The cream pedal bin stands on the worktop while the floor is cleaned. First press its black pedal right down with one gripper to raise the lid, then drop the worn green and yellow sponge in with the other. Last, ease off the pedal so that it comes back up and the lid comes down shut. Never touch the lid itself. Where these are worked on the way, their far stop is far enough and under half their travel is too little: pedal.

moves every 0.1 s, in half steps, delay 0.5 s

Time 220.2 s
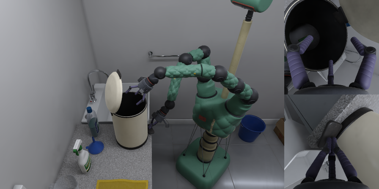C540 R504795495439576475497467406002e572685561 L481704482428569491431428492102e612664489

R508490503 L620490439
R505484503 L615490443
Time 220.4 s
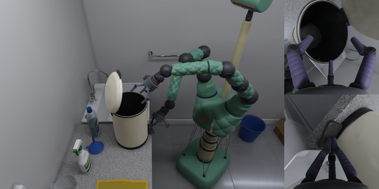C540 R504795495439576476497467406002e572685561 L487701481428569491432428491102e617660488

R503478500 L607492445
R503476500 L592492453
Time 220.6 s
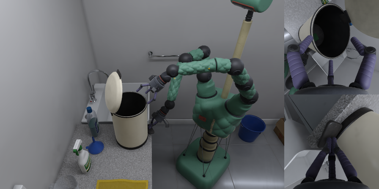C540 R504795495440576476497467406002e572684561 L499699476428569491432428492102e630651483

R501478499 L574494460
R500480500 L555496472
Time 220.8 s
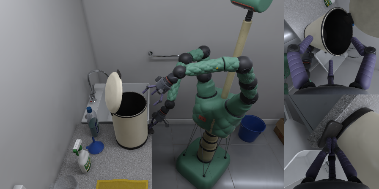C540 R505795496440576476497468405002e572684561 L508698471428569491432427491102e639647481

R500482500 L538496482
R501484501 L522496491
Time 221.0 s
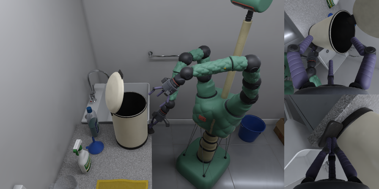C540 R505794496440576476497468405002e573683561 L517698466428569491432428492102e647645479

R501486501 L512496495
R501486501
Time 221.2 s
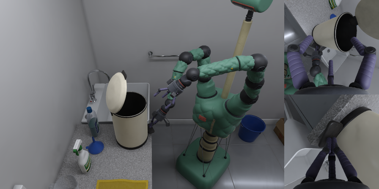C540 R505793496440576476497468405002e573682561 L522697464428569491432428492102e651644478

R503488500
R503488500
